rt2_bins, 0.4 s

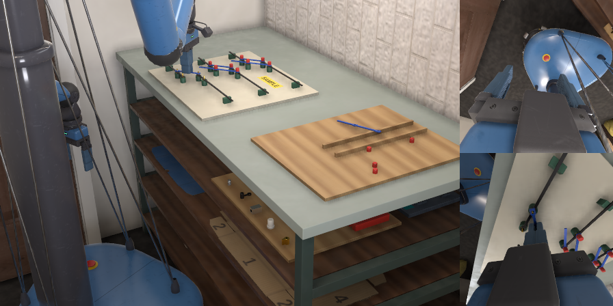R 499 50 824, 0 0 -100, 97 24 0, 4. L 150 216 596, 0 0 -100, 0 -100 0, 94. Base. Camera -894 -1244 1508, 69 56 -46, 62 -79 -4

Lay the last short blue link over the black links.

0 128 128 126 128 128 128 204 128 128 128 128 128 128 0 128 128 128
